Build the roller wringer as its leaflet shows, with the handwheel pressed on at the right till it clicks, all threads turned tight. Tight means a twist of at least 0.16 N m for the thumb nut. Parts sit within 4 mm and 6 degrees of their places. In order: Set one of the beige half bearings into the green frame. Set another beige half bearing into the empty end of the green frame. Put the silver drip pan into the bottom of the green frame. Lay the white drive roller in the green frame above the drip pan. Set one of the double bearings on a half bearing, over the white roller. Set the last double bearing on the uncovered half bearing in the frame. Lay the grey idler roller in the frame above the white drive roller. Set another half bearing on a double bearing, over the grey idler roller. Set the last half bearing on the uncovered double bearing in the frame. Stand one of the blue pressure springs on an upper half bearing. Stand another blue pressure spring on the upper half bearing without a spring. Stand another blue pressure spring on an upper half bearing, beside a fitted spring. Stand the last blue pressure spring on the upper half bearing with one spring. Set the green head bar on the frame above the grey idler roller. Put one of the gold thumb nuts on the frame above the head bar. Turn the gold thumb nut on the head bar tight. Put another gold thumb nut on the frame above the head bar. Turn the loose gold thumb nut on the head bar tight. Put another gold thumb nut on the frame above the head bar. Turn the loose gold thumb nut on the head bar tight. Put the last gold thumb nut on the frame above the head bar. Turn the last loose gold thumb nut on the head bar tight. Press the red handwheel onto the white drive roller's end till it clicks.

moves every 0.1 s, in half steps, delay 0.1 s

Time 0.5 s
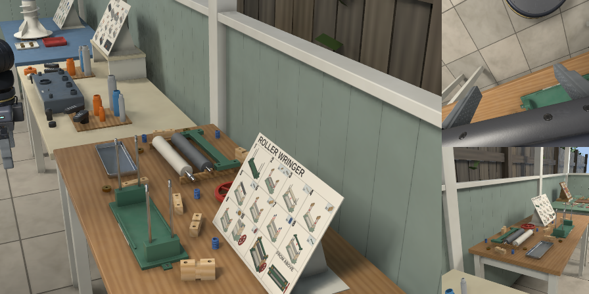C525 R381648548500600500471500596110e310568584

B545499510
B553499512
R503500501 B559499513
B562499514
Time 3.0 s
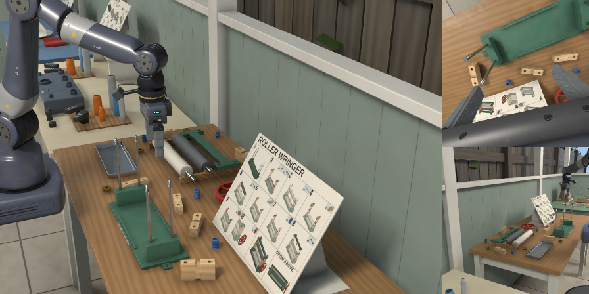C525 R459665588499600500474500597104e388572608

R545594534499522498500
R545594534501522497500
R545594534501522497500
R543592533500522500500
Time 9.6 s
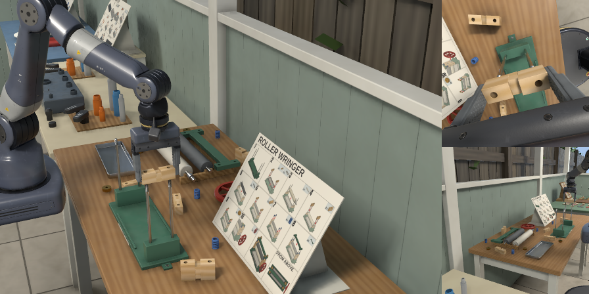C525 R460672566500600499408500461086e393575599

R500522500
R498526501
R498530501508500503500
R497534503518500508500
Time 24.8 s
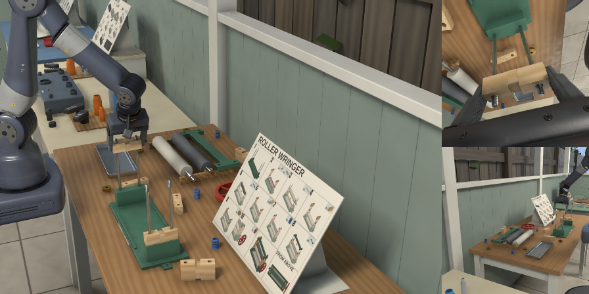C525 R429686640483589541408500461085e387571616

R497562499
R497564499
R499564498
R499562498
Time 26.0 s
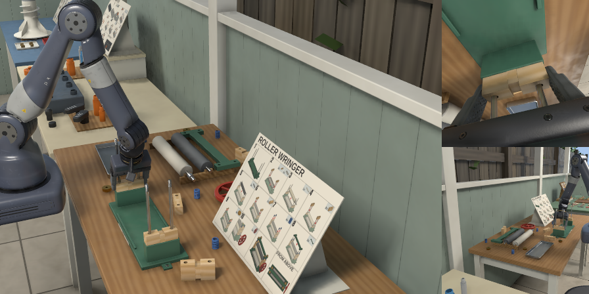C525 R429715640483589542408501461085e411584616

hold
hold
hold
hold
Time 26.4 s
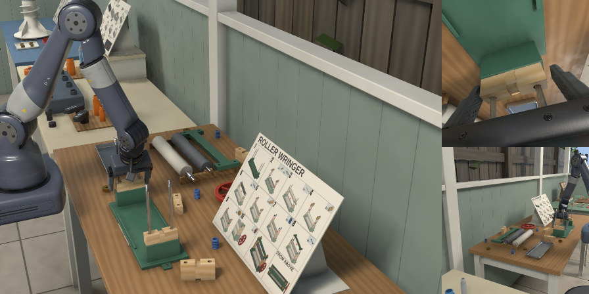C525 R429715640483590541408500461100e411584616

hold
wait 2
R500482496500500500510
R502462493
R503438490
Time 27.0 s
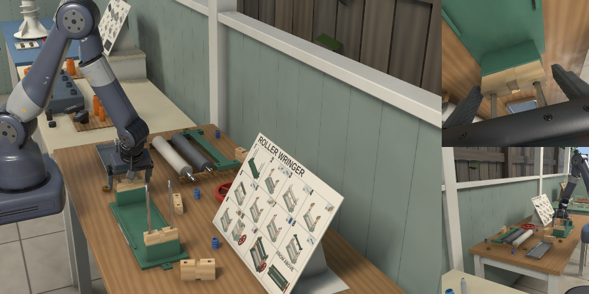C525 R429711639483590541408500461110e407581615

R505418492
R499404509497500497500
R491406531492500497500
R481418561488500496500
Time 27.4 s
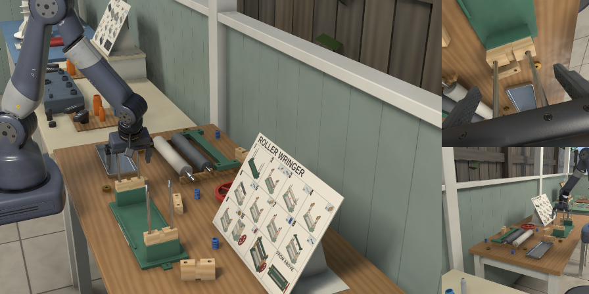C525 R429692641484591538408500461110e388571617

R475438585487500494500
R468462600487502494500
R464486606487502494500
R464506611487500494500
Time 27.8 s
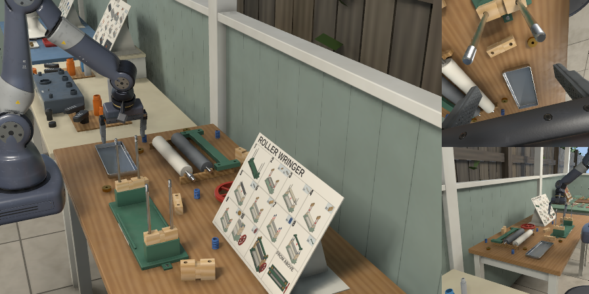C525 R422683662489596527407500462110e374567624

R466520610487500494500
R467532607487502494500
R465542604488502496500
R466550601488500496500
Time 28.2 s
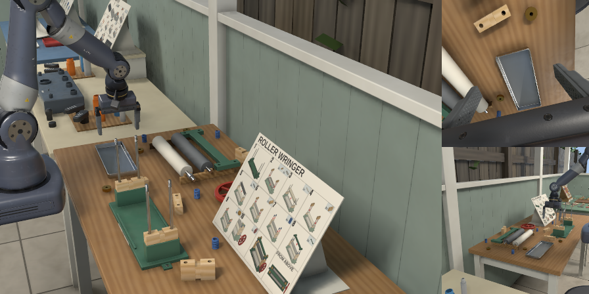C525 R415689685493598517407500463110e377570636

R468556598489500494500
R468560598489502494500
R468562594488502496500
R471558584488500496500
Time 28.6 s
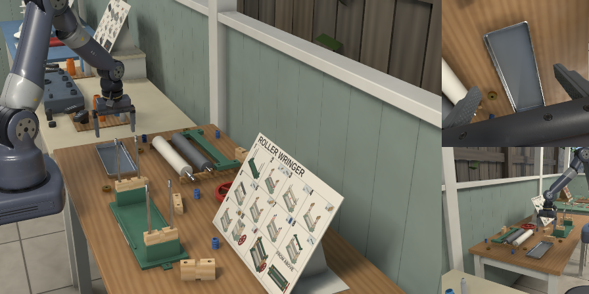C525 R408701707497600506407500464110e381579657

R474552572490500495500
R483536550495500498500
R488524530497500499500
R494510513
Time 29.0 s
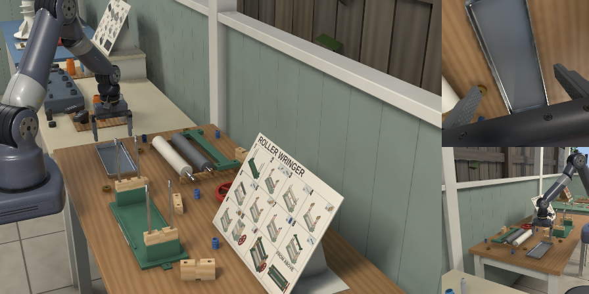C525 R404710719500600500407500464110e381587670

hold
hold
hold
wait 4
R501512497
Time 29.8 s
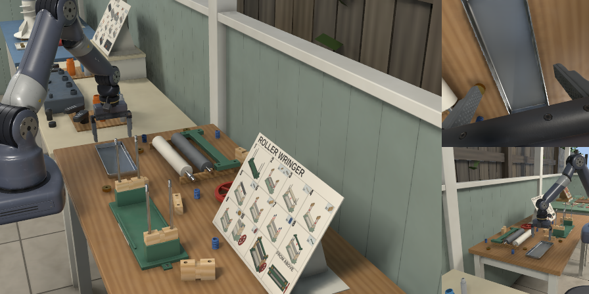C525 R404710719500600500407500464110e381587670

R501528497
R501548497500502500500
R501560497
R501560497
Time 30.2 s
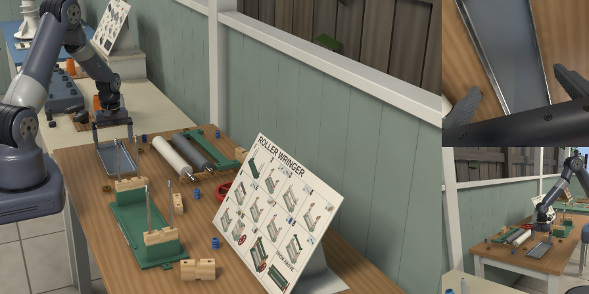C525 R404720719500600500406500465110e384593676

R501552497
R499540498
R499526498
R499514498
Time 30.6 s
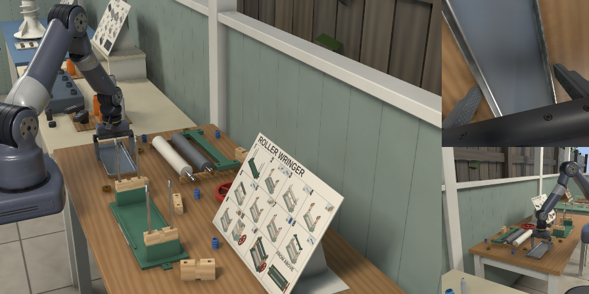C525 R404729719500600500406500465110e386599680

hold
hold
hold
R499498498500500500460
R499498498500500500460
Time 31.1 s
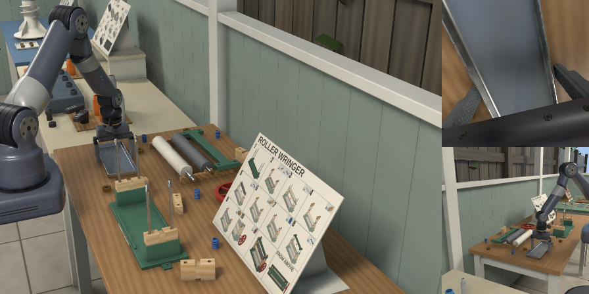C525 R404730719500600500406500465104e386599681

R499498498500500500460
R499498498500500500490
R499490498500500500490
R500474500500500500490
R502450495
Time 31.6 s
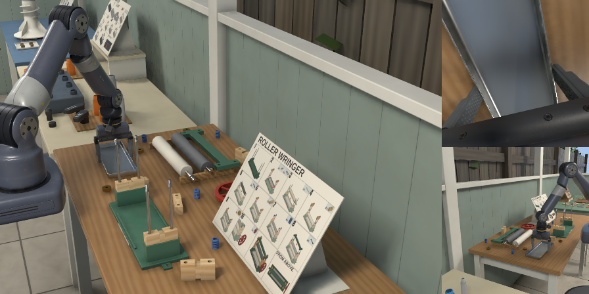C525 R404729719500600500406500465103e386598680

R504426488
R510408475
R514404458
R519402445
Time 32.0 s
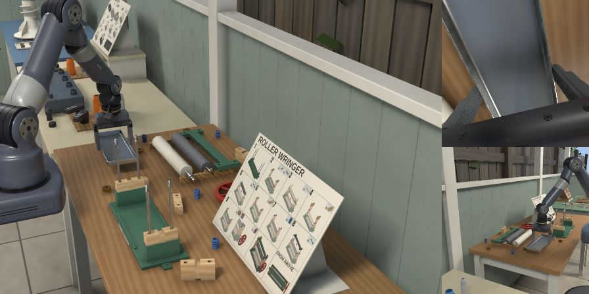C525 R406713716500600500406500465103e382586668

R523402437
R523404433
R523402433497498499500
R524408430
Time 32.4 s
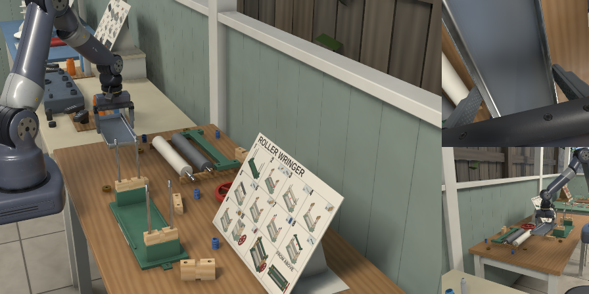C525 R410691702500600500406500465103e377574648

R528414423500498500500
R531422415
R535432407
R536444400
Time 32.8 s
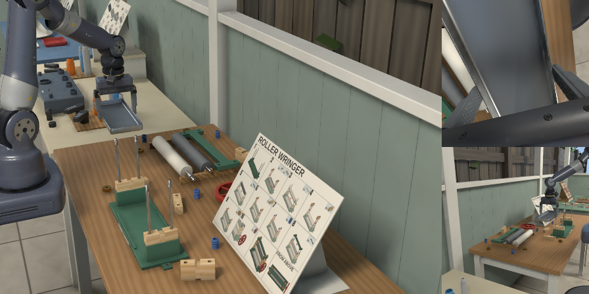C525 R416674685500600501407500463103e369568631

R537456396498498501500
R539468390
R541480390
R542488387
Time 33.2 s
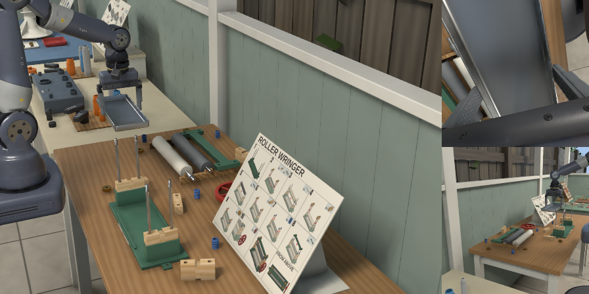C525 R424665662499600501407500462103e363566621

R541494385497498499500
R542500387
R541500385
R541500385
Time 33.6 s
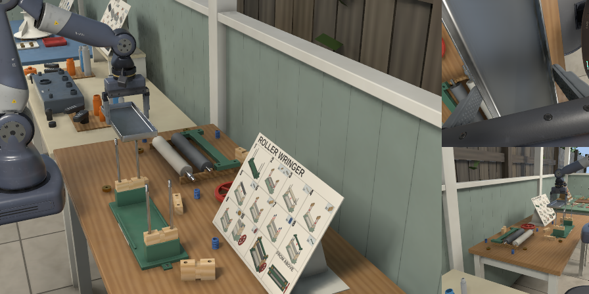C525 R433664638500600501408500461103e363566618

R541500385
R540504388
R540510388497498499500
R533532408
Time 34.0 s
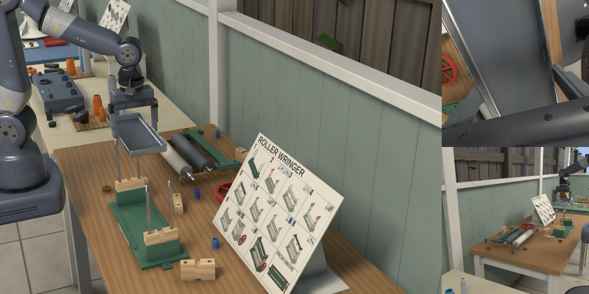C525 R441665614500600500408500461103e369566616

R522564440
R512586470
R505594490500500500500
R501596497
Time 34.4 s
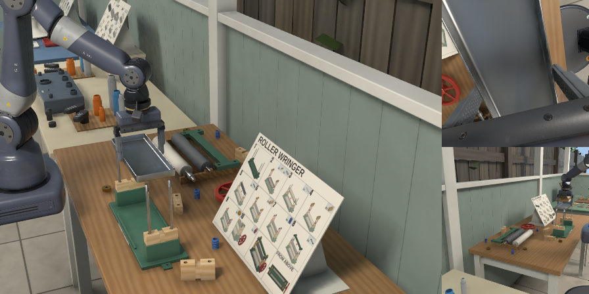C525 R445680602500600500408500461103e383569612

R498594501
R498592501
R498586501
R497570499
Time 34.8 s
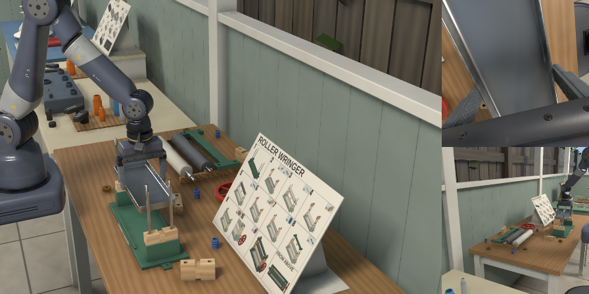C525 R446701602500600500408500461103e398576610

R497548499
R498526501
R500508500
R500500500
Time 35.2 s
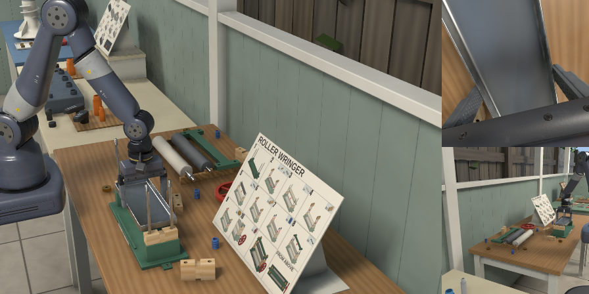C525 R445710602500600500408500461103e404579609

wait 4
R498498501
hold
R498498501
hold
hold
R496512500
R493526498
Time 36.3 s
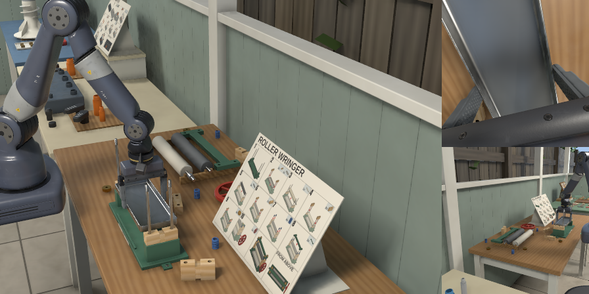C525 R445711603500600500408500461103e405580609

R494538500502502499500
R496542501
R497544499500500500500
R499538498
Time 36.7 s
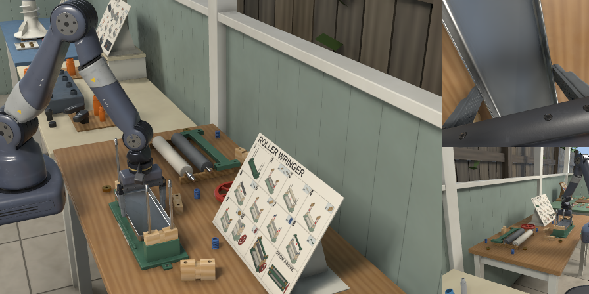C525 R444720603500600501408500461103e412585607

R500528500
R498520501
R498514501
R498512501
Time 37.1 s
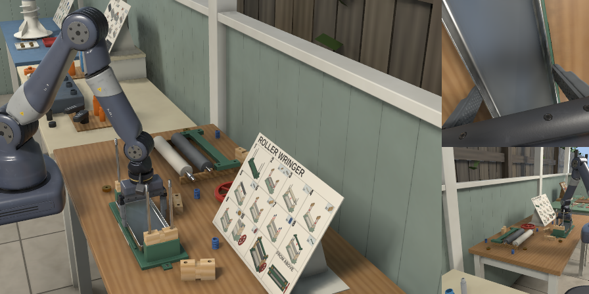C525 R445726602500600500408500461103e416589607

R500510500
hold
hold
R500492500
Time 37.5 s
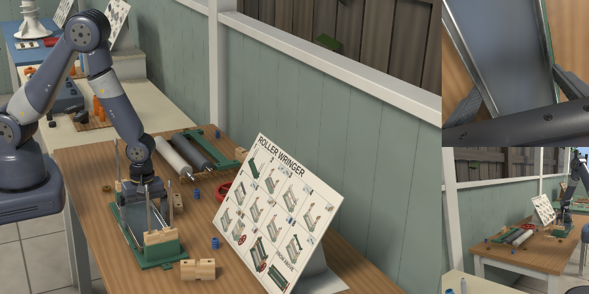C525 R445726602498600500408498461103e417589607

R500476500
R497460499
R497454499
R500452500
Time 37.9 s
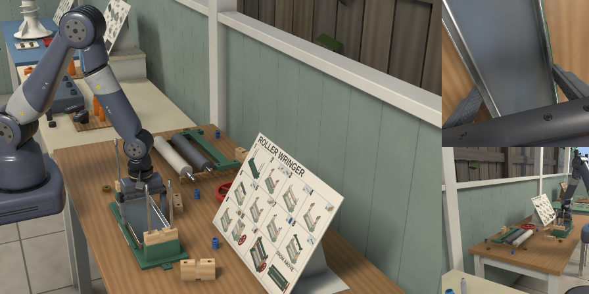C525 R444721602500600501408500461103e411584608

R500452500
R504460500
R506468500498498501500
R504482500
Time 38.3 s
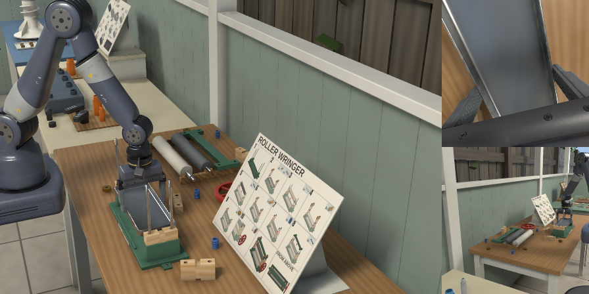C525 R445712602500600500408500461103e404580609

hold
hold
R496510500502502499500
R494524500
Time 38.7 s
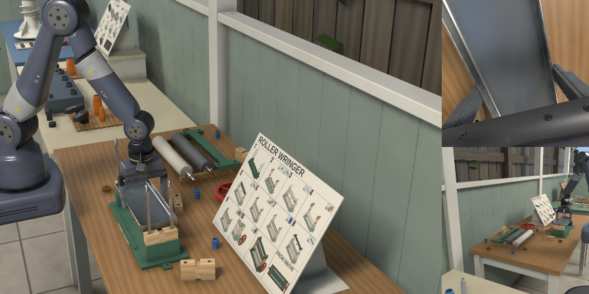C525 R445711603500600500408500461103e405580609

R496538500500502500500
R497544499
R498542501
R498538501
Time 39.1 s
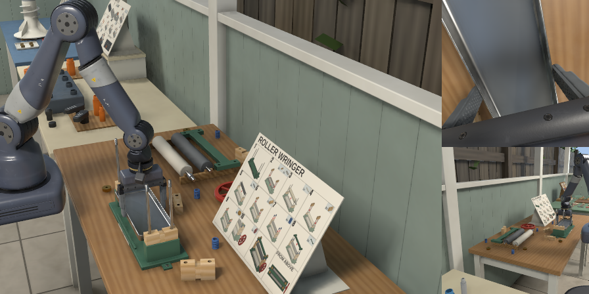C525 R445719603500600500408500462103e412585608

R498530501
R499520498
R499514498
R498512501
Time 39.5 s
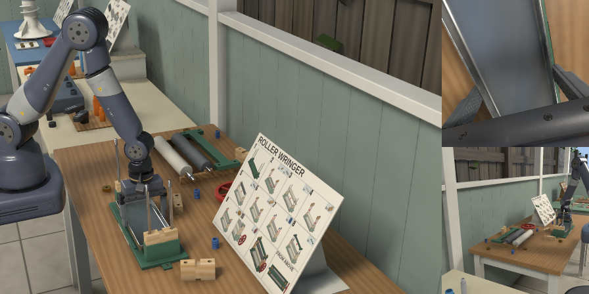C525 R445726602500600500408500462103e416589607

R498508501
hold
hold
hold
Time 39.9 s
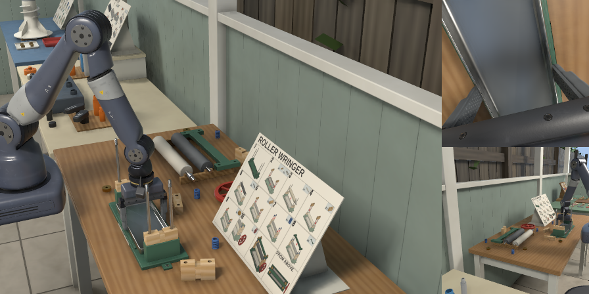C525 R445727603500600500408500462103e417590607

R500500500500500500510
hold
hold
hold
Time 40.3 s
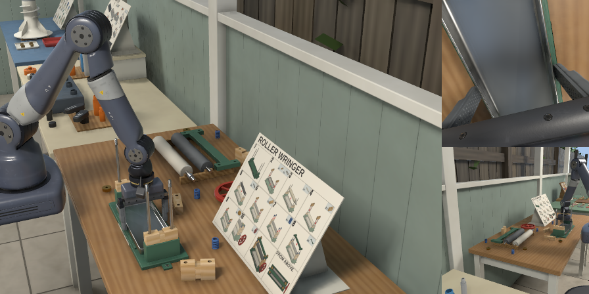C525 R445728603500600500408500462110e418590607

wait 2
R498482501
R501464502
R510448520
R523442543
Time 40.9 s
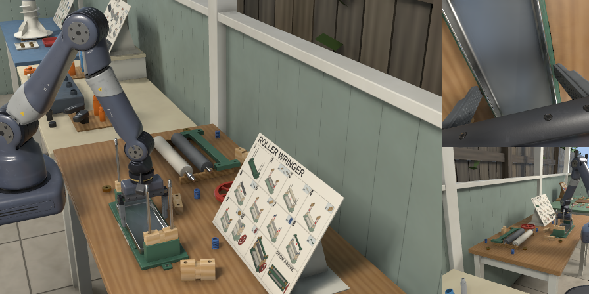C525 R445722603500600500408500462110e412585609

R538460571
R551484592
R555494603500498500500
R555494603
